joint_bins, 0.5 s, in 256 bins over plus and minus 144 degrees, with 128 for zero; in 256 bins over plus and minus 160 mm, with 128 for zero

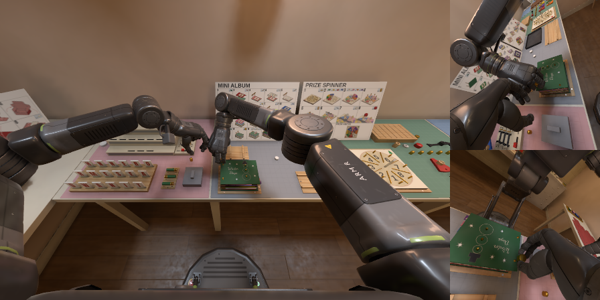R joints 84 -2 -96 39 122 -100 -122, 476 11 105, 0 1 -100, -96 29 0, 11, tips 15 32 124, 24 58 125, 6 58 126, -10 43 56, -22 42 51. L joints 86 48 -87 107 87 -53 -2, 464 108 172, -1 0 -100, -50 87 0, 26, tips 15 -25 125, 23 -66 125, 6 -68 126, -10 -40 66, -21 -39 59. Torso joints 313. Base. Head 0 47. Camera 86 2 602, 66 0 -75, 0 -100 0

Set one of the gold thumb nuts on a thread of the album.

127 127 128 127 127 128 127 0 128 135 125 127 124 126 128 125 127 128 128 128 128 128 128 128 128 128 128 128 128 128 75 128 128 128 129 127 128 128 128 128 128 128 128 128 128 128 128 128 128 128 128 128
